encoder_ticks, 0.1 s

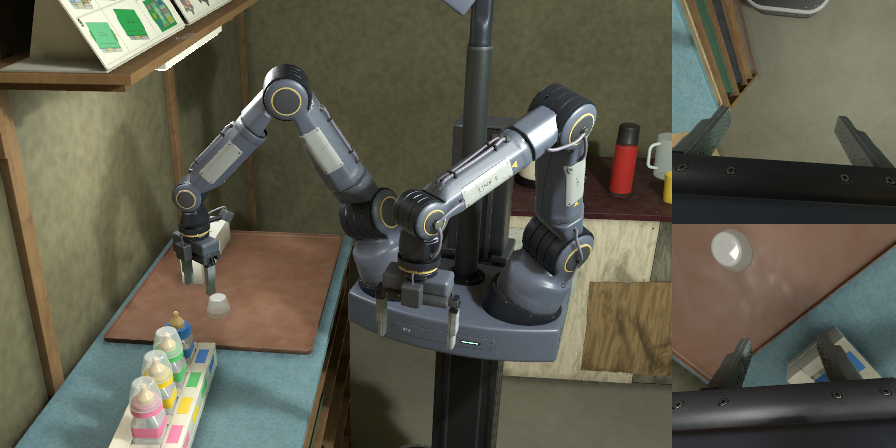R joints 18 19 -53 105 11 44 -54, 227 -556 155, 0 0 -100, 35 94 0, 68. L joints -36 34 -6 88 -15 69 38, 445 15 279, 0 0 -100, 0 100 0, 110. Torso joints 562. Base. Camera 1516 303 988, -84 -34 -41, -37 93 -1
2256,2266,1442,3247,2175,2552,1439,68,1640,2434,1983,3053,1878,2834,2476,110,562,0,0,2048

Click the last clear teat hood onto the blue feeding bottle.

2380,2271,1477,3270,2221,2510,1317,68,1640,2434,1983,3053,1878,2834,2476,110,562,0,0,2048
